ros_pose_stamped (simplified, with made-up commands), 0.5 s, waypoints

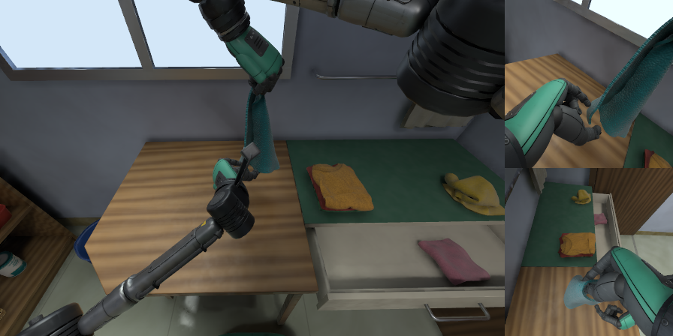R 563 -18 1184, 46 7 -89, -34 -91 -24, 0, tips 9 41 124, 17 53 126, 6 45 63, -10 43 56, -22 42 51. L 490 16 999, 67 -50 -55, -60 -80 -1, 24, tips 15 -19 124, 15 -74 125, 6 -44 74, -10 -40 66, -21 -39 60. Base. Head 0 41. Camera 110 0 1375, 71 0 -70, 0 -100 0
right_pose: {position: {x: 0.5630, y: -0.0183, z: 1.1835}, orientation: {x: -0.951, y: 0.199, z: -0.222, w: 0.082}}
right_gripper: {position: 0.0000}
right_thumb: {thumb_x: 0.0093, thumb_y: 0.0410, thumb_z: 0.1240}
right_index: {index_x: 0.0167, index_y: 0.0530, index_z: 0.1260}
right_middle: {middle_x: 0.0065, middle_y: 0.0449, middle_z: 0.0626}
right_ring: {ring_x: -0.0101, ring_y: 0.0432, ring_z: 0.0558}
right_little: {little_x: -0.0219, little_y: 0.0420, little_z: 0.0507}
left_pose: {position: {x: 0.4905, y: 0.0160, z: 0.9994}, orientation: {x: 0.834, y: -0.278, z: 0.453, w: 0.147}}
left_gripper: {position: 0.0244}
left_thumb: {thumb_x: 0.0149, thumb_y: -0.0193, thumb_z: 0.1244}
left_index: {index_x: 0.0151, index_y: -0.0739, index_z: 0.1252}
left_middle: {middle_x: 0.0060, middle_y: -0.0436, middle_z: 0.0742}
left_ring: {ring_x: -0.0098, ring_y: -0.0402, ring_z: 0.0662}
left_little: {little_x: -0.0215, little_y: -0.0392, little_z: 0.0595}
base: {forward: 0.0000, left: 0.0000, turn_left: 0.000}
head: {pan: -0.001, tilt: 0.720}

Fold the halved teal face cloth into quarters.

right_pose: {position: {x: 0.5621, y: -0.0179, z: 1.1846}, orientation: {x: -0.951, y: 0.199, z: -0.222, w: 0.082}}
right_thumb: {thumb_x: 0.0198, thumb_y: 0.0784, thumb_z: 0.1040}
right_index: {index_x: 0.0248, index_y: 0.0147, index_z: 0.1037}
right_middle: {middle_x: 0.0065, middle_y: 0.0449, middle_z: 0.0625}
right_ring: {ring_x: -0.0102, ring_y: 0.0435, ring_z: 0.0556}
right_little: {little_x: -0.0215, little_y: 0.0420, little_z: 0.0507}
left_pose: {position: {x: 0.4899, y: 0.0165, z: 0.9996}, orientation: {x: 0.834, y: -0.278, z: 0.454, w: 0.147}}
left_gripper: {position: 0.0247}
left_thumb: {thumb_x: 0.0150, thumb_y: -0.0195, thumb_z: 0.1244}
left_index: {index_x: 0.0149, index_y: -0.0736, index_z: 0.1252}
left_middle: {middle_x: 0.0059, middle_y: -0.0437, middle_z: 0.0746}
left_ring: {ring_x: -0.0098, ring_y: -0.0396, ring_z: 0.0669}
left_little: {little_x: -0.0213, little_y: -0.0393, little_z: 0.0595}
base: {forward: 0.0000, left: 0.0004, turn_left: 0.000}
head: {pan: -0.002, tilt: 0.720}
